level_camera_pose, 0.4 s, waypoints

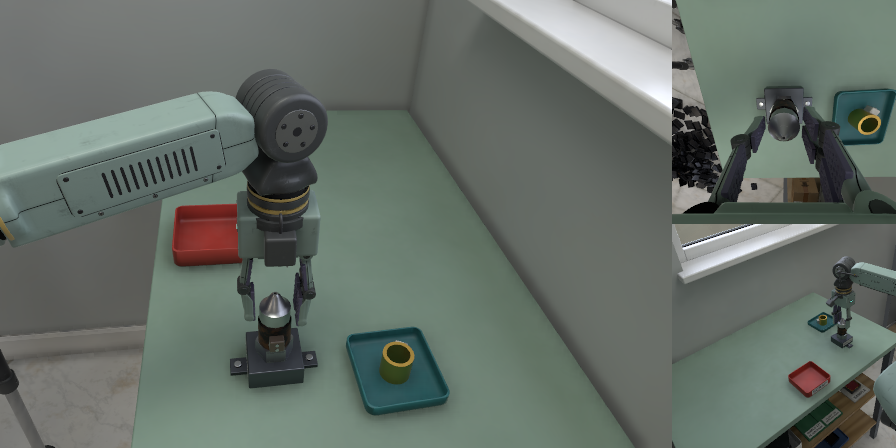R -35 460 455, -1 100 0, 99 1 16, 47. Camera 573, 5 59 80, 100 -8 0
R491615364499600500599501516047

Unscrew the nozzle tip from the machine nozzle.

R491615364500600500576500435047
